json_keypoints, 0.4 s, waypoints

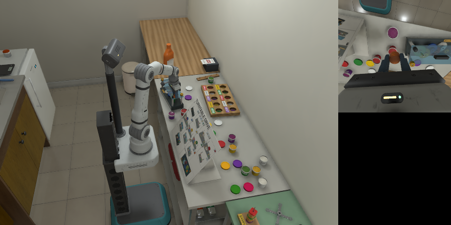R 370 311 219, 11 2 -99, -25 97 0, 28. Base. Camera -8 -1206 1462, 16 72 -67, 98 -20 1
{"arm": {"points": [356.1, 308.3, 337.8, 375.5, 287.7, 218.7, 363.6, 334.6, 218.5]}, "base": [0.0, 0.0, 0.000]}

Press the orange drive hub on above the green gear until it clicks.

{"arm": {"points": [377.9, 434.8, 323.9, 396.2, 420.4, 204.6, 386.8, 456.9, 204.8]}, "base": [0.2, 0.0, 0.000]}
